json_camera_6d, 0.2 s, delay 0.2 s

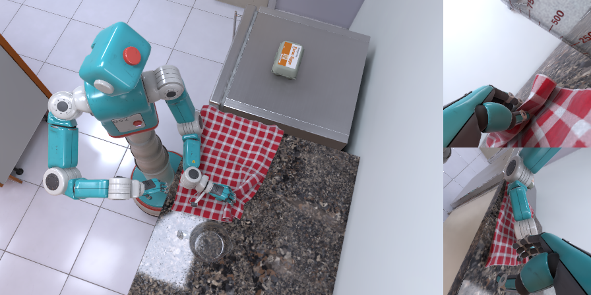R -206 143 1113, 14 56 81, 78 -56 26, 38, tips 10 7 82, 14 55 83, 3 55 83, -8 55 80, -18 56 72. L 30 190 1198, 52 55 65, -77 -3 64, 0, tips 10 -26 83, 14 -37 83, 2 -36 84, -9 -36 82, -19 -35 74. Camera 2122, 3 -36 -93
{"right": {"position": [-0.206, 0.143, 1.113], "rotation": [-0.606, -0.602, 0.520, 0.784, -0.564, 0.259], "gripper": 0.038, "thumb": [0.010, 0.007, 0.082], "index": [0.014, 0.055, 0.083], "middle": [0.003, 0.055, 0.083], "ring": [-0.008, 0.055, 0.080], "little": [-0.018, 0.056, 0.072]}, "left": {"position": [0.030, 0.190, 1.198], "rotation": [-0.371, 0.834, -0.409, -0.766, -0.026, 0.642], "gripper": 0.000, "thumb": [0.010, -0.026, 0.083], "index": [0.014, -0.037, 0.083], "middle": [0.002, -0.036, 0.084], "ring": [-0.009, -0.036, 0.082], "little": [-0.019, -0.035, 0.074]}}

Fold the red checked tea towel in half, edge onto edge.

{"right": {"position": [-0.206, 0.143, 1.113], "rotation": [-0.606, -0.602, 0.520, 0.784, -0.565, 0.259], "gripper": 0.038, "thumb": [0.009, 0.007, 0.082], "index": [0.014, 0.055, 0.083], "middle": [0.002, 0.055, 0.083], "ring": [-0.008, 0.055, 0.080], "little": [-0.018, 0.056, 0.072]}, "left": {"position": [0.030, 0.190, 1.198], "rotation": [-0.371, 0.834, -0.409, -0.766, -0.026, 0.642], "gripper": 0.030, "thumb": [0.010, -0.012, 0.082], "index": [0.014, -0.050, 0.083], "middle": [0.003, -0.050, 0.083], "ring": [-0.008, -0.049, 0.081], "little": [-0.018, -0.050, 0.073]}}
